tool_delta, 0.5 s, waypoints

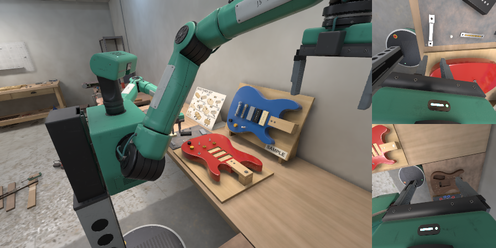R 270 112 347, 0 100 0, 49 0 -87, 110. L -97 532 1054, 0 100 0, 96 0 26, 33. Base. Camera 655, -3 41 91, 100 6 0

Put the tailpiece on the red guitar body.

R500501501 L553478525500501499500 B500500500
